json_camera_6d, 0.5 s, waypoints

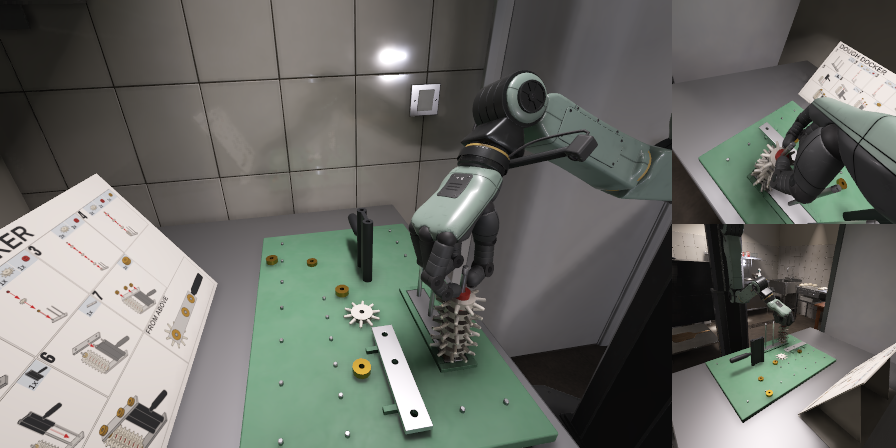R 167 91 424, 14 95 29, -87 26 -42, 7, tips 22 37 128, 24 72 131, 8 53 78, -13 50 69. Base. Camera 422, -4 -89 -46
{"arm": {"position": [0.167, 0.091, 0.424], "rotation": [0.470, 0.192, -0.861, -0.871, 0.256, -0.419], "gripper": 0.007, "thumb": [0.022, 0.037, 0.128], "index": [0.024, 0.072, 0.131], "middle": [0.008, 0.053, 0.078], "ring": [-0.013, 0.050, 0.069]}, "base": [0.000, 0.000, 0.000]}

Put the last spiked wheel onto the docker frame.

{"arm": {"position": [0.148, 0.036, 0.408], "rotation": [0.518, 0.158, -0.841, -0.839, 0.286, -0.463], "gripper": 0.028, "thumb": [0.022, 0.024, 0.129], "index": [0.022, 0.088, 0.131], "middle": [0.008, 0.052, 0.089], "ring": [-0.013, 0.048, 0.079]}, "base": [0.000, 0.000, 0.000]}
